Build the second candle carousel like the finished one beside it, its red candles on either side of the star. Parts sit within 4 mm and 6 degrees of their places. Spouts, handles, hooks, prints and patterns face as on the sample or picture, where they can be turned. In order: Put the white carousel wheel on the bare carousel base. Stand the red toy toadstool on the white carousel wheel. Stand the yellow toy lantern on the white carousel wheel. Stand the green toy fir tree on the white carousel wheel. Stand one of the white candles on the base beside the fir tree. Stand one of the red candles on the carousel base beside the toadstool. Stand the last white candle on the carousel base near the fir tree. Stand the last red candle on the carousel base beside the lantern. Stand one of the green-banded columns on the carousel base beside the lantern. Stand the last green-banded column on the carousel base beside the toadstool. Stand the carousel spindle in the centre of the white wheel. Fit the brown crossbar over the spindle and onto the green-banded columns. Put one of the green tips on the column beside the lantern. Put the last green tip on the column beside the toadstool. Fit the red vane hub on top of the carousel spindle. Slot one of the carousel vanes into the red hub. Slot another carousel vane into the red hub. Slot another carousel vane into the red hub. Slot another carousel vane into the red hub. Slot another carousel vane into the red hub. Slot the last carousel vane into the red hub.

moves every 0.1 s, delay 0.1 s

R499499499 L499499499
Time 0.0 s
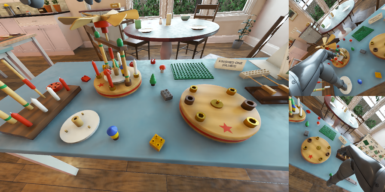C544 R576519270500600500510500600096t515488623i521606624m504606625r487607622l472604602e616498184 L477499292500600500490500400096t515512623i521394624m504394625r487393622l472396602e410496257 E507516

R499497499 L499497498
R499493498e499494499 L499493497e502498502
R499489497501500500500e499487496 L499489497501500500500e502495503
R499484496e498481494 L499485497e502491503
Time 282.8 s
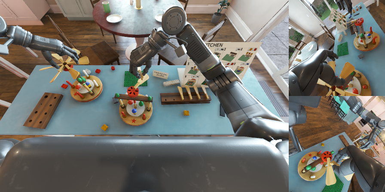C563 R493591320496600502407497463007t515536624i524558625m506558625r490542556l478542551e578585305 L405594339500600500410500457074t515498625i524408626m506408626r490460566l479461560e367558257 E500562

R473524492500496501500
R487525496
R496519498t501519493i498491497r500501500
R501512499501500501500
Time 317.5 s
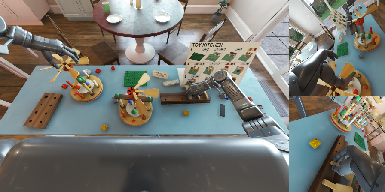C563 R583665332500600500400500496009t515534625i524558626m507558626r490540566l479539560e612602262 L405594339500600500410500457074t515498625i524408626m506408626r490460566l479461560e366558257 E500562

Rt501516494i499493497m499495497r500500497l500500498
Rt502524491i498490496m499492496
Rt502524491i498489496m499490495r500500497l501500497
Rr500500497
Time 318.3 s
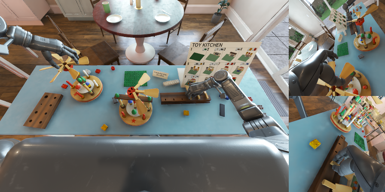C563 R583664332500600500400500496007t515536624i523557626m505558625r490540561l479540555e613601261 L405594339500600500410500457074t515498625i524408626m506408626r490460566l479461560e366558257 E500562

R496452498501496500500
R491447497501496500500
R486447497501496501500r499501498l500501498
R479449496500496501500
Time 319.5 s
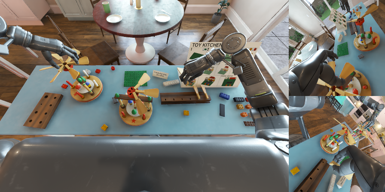C563 R553610327497600504402498479006t514536624i524557626m505558625r490542556l478542551e614592273 L405594339500600500410500457074t515498625i524408626m506408626r490460566l479461560e367559257 E500562

R452476492501495502500
R451480492501496502500
R449482491500496501500
R449484491500496501500
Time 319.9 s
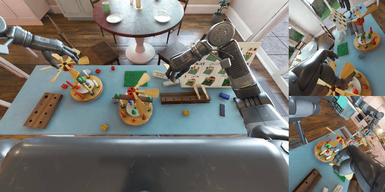C563 R533600324495600505404497473006t514536624i524557626m505558625r490542556l478542551e603593285 L405594339500600500410500457074t515498625i524408626m506408626r490460566l479461560e367559257 E500562

R449487491501495502500
R449490491501495502500
R448493491501496502500
R448497491501496501500
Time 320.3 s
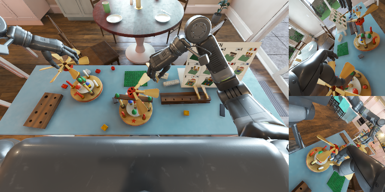C563 R511595320494600505406496466006t514536624i524557626m505558625r490542556l478542551e588592296 L405594339500600500410500457074t515498625i524408626m506408626r490460566l479461560e367558257 E500562

R449501490501496501500
R455507491501496502500
R464512493501497502500e476503504
R479515496e492499502
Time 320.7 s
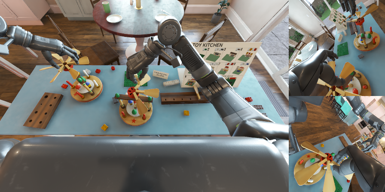C563 R490596316492600505408495461006t514536624i524557626m505558625r490542556l478542551e573592302 L405594339500600500410500457074t515498625i524408626m506408626r490460566l479461560e367558257 E500562

R492514498501499501500e501500500
R500510499
R501505498
R501501499
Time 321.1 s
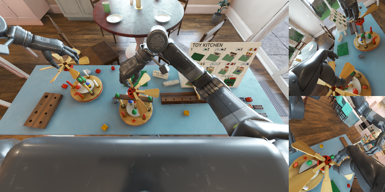C563 R484602315491599506409495459006t514536624i524557626m505558625r490542556l478542551e571593302 L405594339500600500410500457074t515498625i524408626m506408626r490460566l479461560e367558257 E500562

hold
R501500499
hold
hold
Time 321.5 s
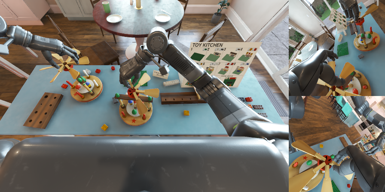C563 R484602315491599506409495459006t514536624i524557626m505558625r490542556l478542551e571593302 L405594339500600500410500457074t515498625i524408626m506408626r490460566l479461560e367558257 E500562

hold
hold
hold
R502498498
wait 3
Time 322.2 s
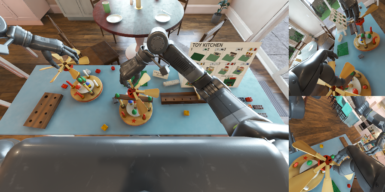C563 R484602315491599506409495459006t514536624i524557626m505558625r490542556l478542551e571593302 L405594339500600500410500457074t515498625i524408626m506408626r490460566l479461560e367558257 E500562

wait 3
R500501501498502499500
R500502502496504499500
R500503501
R500502500498501500500t503521492i498487495r500501500
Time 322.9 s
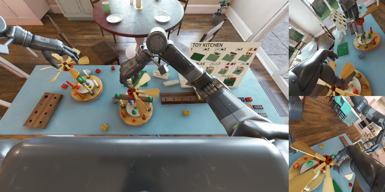C563 R484603316492600503408494462006t514536624i524557626m505558625r490542556l478542551e571593302 L405594339500600500410500457074t515498625i524408626m506408626r490460566l479461560e367558257 E500562

R501502499
R501502499500500500500
R501503499
R501502499
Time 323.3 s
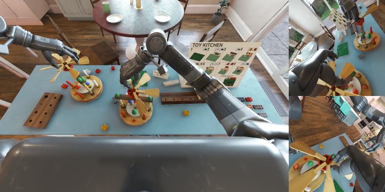C563 R484604316492600502408494462006t515536624i525557626m505558625r490543556l478542551e571594301 L405594339500600500410500457074t515498625i524408626m506408626r490460566l479461560e367558257 E500562

R501502499
hold
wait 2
R501501499
R502503499
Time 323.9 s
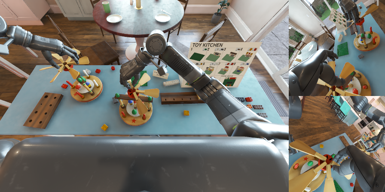C563 R483605316493600502408494462006t515536624i525557626m505558625r490543556l478542551e571594301 L405594339500600500410500457074t515498625i524408626m506408626r490460566l479461560e367558257 E500562

R502505499499500500500
R502506499
R501506499
R501506499
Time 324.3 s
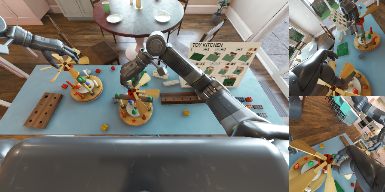C563 R484606316492600501408493462006t515536624i525556626m505558625r490543556l478542551e571595301 L405594339500600500410500457074t515498625i524408626m506408626r490460566l479461560e367558257 E500562

hold
Rt504522492i496487494m500490495
hold
hold
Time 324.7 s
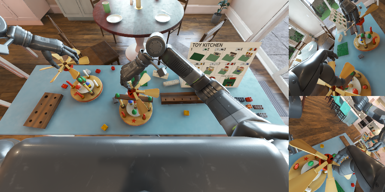C563 R483607316492600501408493462006t514536624i523556625m506558625r490543556l478542551e571595300 L405594339500600500410500457074t515498625i524408626m506408626r490460566l479461560e367558257 E500562

R501501499t502511497i500493498m500495498
R500499499t501500500i501500500m499500500
R499498502t500499500i501501500m500501500
R499498504500501500500t500499500i500502500m500502500
R501498504500506500500t500499500i500502500m500502500
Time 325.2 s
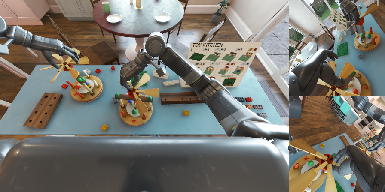C563 R483607316493600501408494462010t514534625i524558626m506559626r490543556l478542551e571595301 L405594339500600500410500457074t515498625i524408626m506408626r490460566l479461560e367558257 E500562

R504498502501512500500t500498500i500502500m500502500
R506499501501518500500t500496500i500505500m500504500r500498503l500499503
R508499500500522500500t501497500i500504500r500497504
R508499499500525501500r500498506l501498506
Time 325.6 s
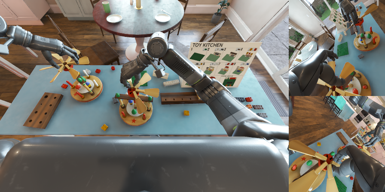C563 R484607318494600503403494477015t514531625i524561626m506562626r490542557l478542551e573596299 L405594339500600500410500457074t515498625i524408626m506408626r490460566l479461560e367558257 E500562

R509499499500528500500l500499503
R509499498500529500500m500499500l500500503
R510499497500530500500r500500502l500500502
R509499496500530500500r500500502
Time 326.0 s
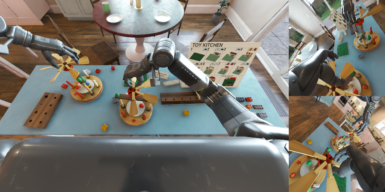C563 R487607318495600505401494516019t515530625i524564626m506564626r490540563l478540556e578599295 L405594339500600500410500457074t515498625i524408626m506408626r490460566l479461560e367558257 E500562

R509499496500529500500r500500502
R507499496500526500500r500500502l501500501
R507499495500524500500
R505499495500520499500
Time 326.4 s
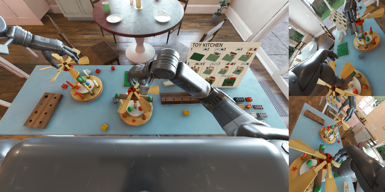C563 R491607317497600506416494554019t515530625i524564626m506564626r490540565l478540558e578603292 L405594339500600500410500457074t515498625i524408626m506408626r490460566l479461560e367559257 E500562

R504499496500516499500l500499501
R503500498500509500500
hold
hold
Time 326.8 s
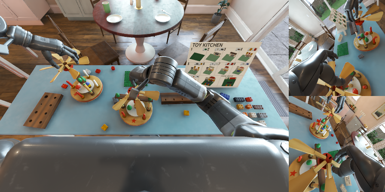C563 R492607316499600507431494572019t515530625i524564626m506563626r490540566l479539560e575605292 L405594339500600500410500457074t515498625i524408626m506408626r490460566l479461560e367559257 E500562

R501499499
hold
hold
R501495499
R500491499t500504500i500497500m500496500
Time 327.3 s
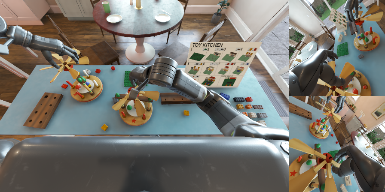C563 R492607316499600507431494572019t515530625i524564626m506563626r490540566l479539560e575605292 L405594339500600500410500457074t515498625i524408626m506408626r490460566l479461560e367558257 E500562

R497491497496494499500t500506500i500494500m500494500
R494494495493489498500t500506500m500494500
R495497496495492499500i500496500m500498500
R498499498498497500500t500507498i499497499m500496498l500500499
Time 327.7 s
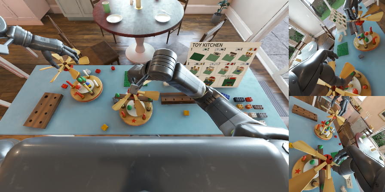C563 R490604314500600501424500566007t515535625i524558626m506557626r490540566l479539560e572602294 L405594339500600500410500457074t515498625i524408626m506408626r490460566l479461560e367558257 E500562

R501500499t500502500i500498500m501498500l501500500
R502501499t500506498i499497499m500497499l500500499
R502502499t501511496i499494498m500494498r500500497l500501498
R501503500499501501500t500499500i501500500m500501500r500500501l500500501
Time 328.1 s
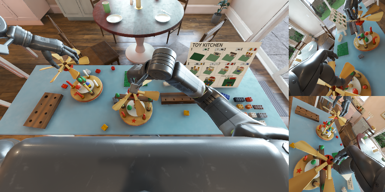C563 R490604314500600500424500565000t515541623i523555625m506554625r490540566l479539559e572602294 L405594339500600500410500457074t515498625i524408626m506408626r490460566l479461560e367558257 E500562

R499504500498501502500t500495502i501501501r500500501l500500501
R497505500498501502500t499494502i501502501
R497506500498501500500t500497501
R497507500m500503502
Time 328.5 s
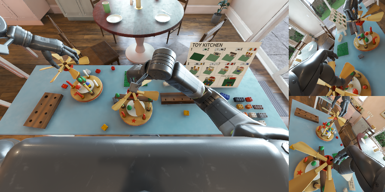C563 R489605314497600498425499566000t515540624i523553625m506554624r490540566l478539559e572603294 L405594339500600501410500457074t515498625i524408626m506408626r490460566l479461560e367559257 E500562

R498508499499501499500t500497501i501504502
R500508499i501505502
R501508499499501500500t500497501m501505503
Rt500497501i499500500
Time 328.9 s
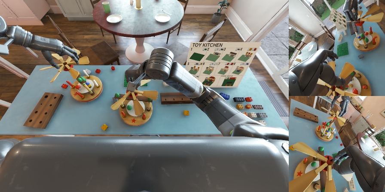C563 R488605315498600498426500567001t515539624i524557626m506553623r490540566l478539559e571603294 L405594339500600501410500457074t515498625i524408626m506408626r490460566l479461560e367559257 E500562

R502505498500499499500t500496501i499498499m501506504
R501502497501498498500t500493501i500501499m500509504
R501499497501498498500t499486501i500507500m500517504
R501497498501498498500t499485501i500508500m500519504e501494505
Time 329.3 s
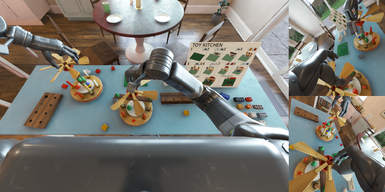C563 R488605314499600499425500566006t515535625i524557625m506555624r490540566l478539559e570603294 L405594339500600500410500457074t515498625i524408626m506408626r490460566l479461560e367559257 E500562

R504497501t500493500m500517502e506491506
R506496504t501501500m500500499e509490506
R506498503t501504499m500494498e507494503
R503498501m500493498
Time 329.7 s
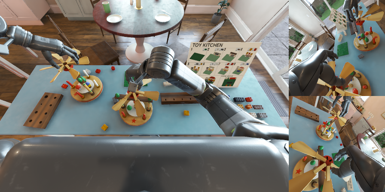C563 R489604315501600500424501565025t515527625i524564626m506570627r490540566l478539559e573600296 L405594339500600500410500457074t515498625i524408626m506408626r490460566l479461560e367559257 E500562

Rm500496499
hold
hold
hold
R504491499501499500500t500498500i500502500m500502500
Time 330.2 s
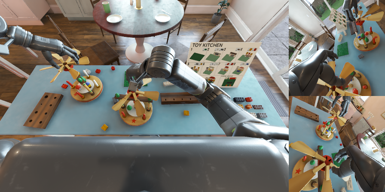C563 R490604315500600500424501565020t515529624i524564626m506564625r490540566l478539559e573599297 L405594339500600500410500457074t515498625i524408626m506408626r490460566l479461560e367559257 E500562

R510483500501498500500
R524482503500496500500
R539487505499494500500
R550493506500492500500
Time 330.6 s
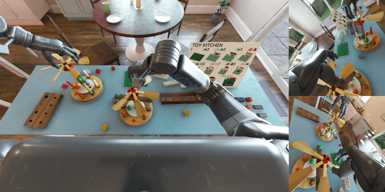C563 R494599316501600500422500562023t515528624i524566626m506566625r490540566l478539559e576597298 L405594339500600500410500457074t515498625i524408626m506408626r490460566l479461560e367559257 E500562

R554499506500491500500
R555504507500491500500
R554507507500492500500
R553510507500492500500
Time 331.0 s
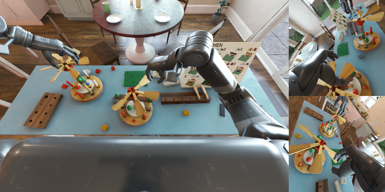C563 R515598319500600500415500552024t515528624i524566626m506566625r490540566l478539559e597595289 L405594339500600501410500457074t515498625i524408626m506408626r490460566l479461560e367559257 E500562

R553512507500491500500
R553514507500491500500
R553516507500492500500e530492464
R551517506500492500500e524492468
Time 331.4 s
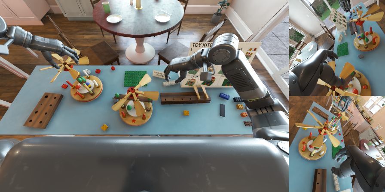C563 R537603323500600501409500541024t515528624i524566626m506566625r490540566l478539559e614591274 L405594339500600500410500457074t515498625i524408626m506408626r490460566l479461560e367559257 E500562

R551519507500491500500e520491472
R550521507500491500500
R549523507500492499500
R547525506500492499500
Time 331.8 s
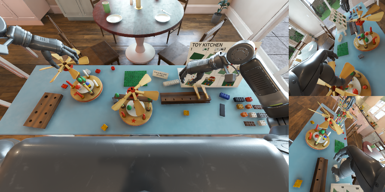C563 R558611326499600500405499530024t515528624i524566626m506566625r490540566l478539559e623587261 L405594339500600501410500457074t515498625i524408626m506408626r490460566l479461560e367558257 E500562

R546528506500491500500
R545531506500491500500
R542532506500491499500
R540536506500491499500
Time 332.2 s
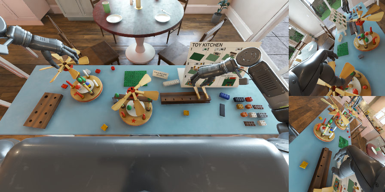C563 R577623329499600500402499518024t515528624i524566626m506566625r490540566l478539559e626586256 L405594339500600501410500457074t515498625i524408626m506408626r490460566l479461560e366558257 E500562

R536539505500492500500
R531544504500492500500
R525545504501491499500
R517543503501492499500
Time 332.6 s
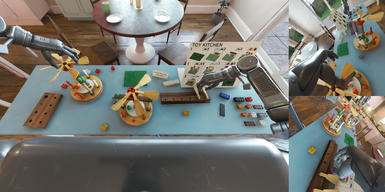C563 R593639331499600499400499507024t515528624i524566626m506566625r490540566l478539559e623589257 L405594339500600501410500457074t515498625i524408626m506408626r490460566l479461560e366558257 E500562

R511538501500493499500
R505528500500496499500
R502520500501498500500
R501511500501499500500
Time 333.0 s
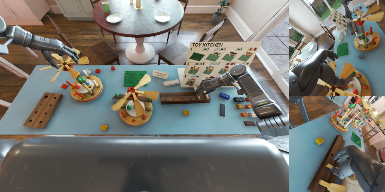C563 R598655332500600500400500497024t515528624i524566626m506566625r490540566l478539559e618594262 L405594339500600500410500457074t515498625i524408626m506408626r490460566l479461560e366558257 E500562

R500505499
R500501500
R500501499
hold
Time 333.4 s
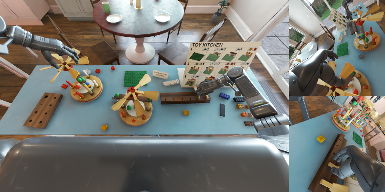C563 R598659332500600500400500496024t515528624i524566626m506566625r490540566l478539559e617596262 L405594339500600501410500457074t515498625i524408626m506408626r490460566l479461560e366558257 E500562

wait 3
R500499500
R499499500
hold
hold
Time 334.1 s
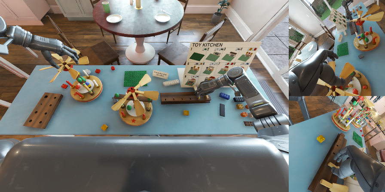C563 R598659332500600500400500496024t515528624i524566626m506566625r490540566l478539559e617596262 L405594339500600500410500457074t515498625i524408626m506408626r490460566l479461560e366558257 E500562

hold
R500503500
R500507500
R500511500500500499500
R501512500t500502500i500497500m500497500
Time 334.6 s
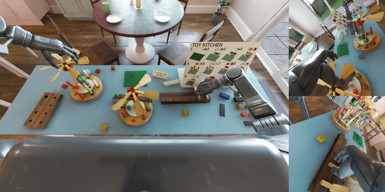C563 R598661332500600500400500496024t515528624i524566626m506566625r490540566l478539559e616596263 L405594339500600500410500457074t515498625i524408626m506408626r490460566l479461560e366558257 E500562

R500510500500500500500t500505500i500495500m500495500
R500506500i500494500m500495500
Rt500504500i500494500m500495500
Rt500503500i500494500m500495500
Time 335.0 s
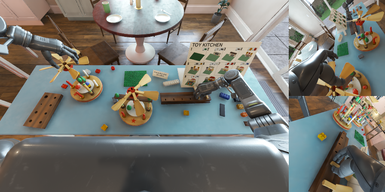C563 R598665332500600500400500496015t515531624i524561626m506562625r490540566l478539559e615598264 L405594339500600500410500457074t515498625i524408626m506408626r490460566l479461560e366558257 E500562

Rt500504500i500494500m500495500
Rt500499500i500497500m500495500
Rt500503499i499497499m500498499
Rt501512496i499494497m500496497r500500498l501500498
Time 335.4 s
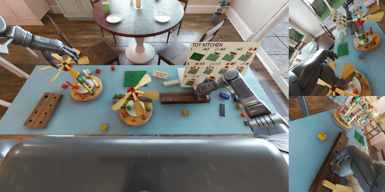C563 R598665332500600500400500496010t515532625i524557626m506557626r490540566l478539559e615598264 L405594339500600500410500457074t515498625i524408626m506408626r490460566l479461560e366558257 E500562

Rt502521493i498491496m499493496r500500497
Rt502522492i498489496m499491496r500500497l501501497
R501497499r500500497
R500488499r500500497l501500498
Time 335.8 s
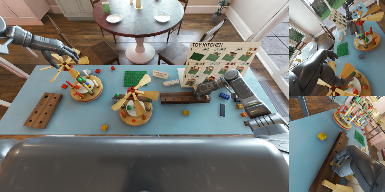C563 R598665332500600500400500496007t515534624i524556626m506557625r490540563l479539557e615598264 L405594339500600500410500457074t515498625i524408626m506408626r490460566l479461560e366558257 E500562

R500476499500499500500m500491495r500500497l500500498
R498462499r500500497l500500498
R494451499501498501500
R488447498501497501500r500501497l500501498
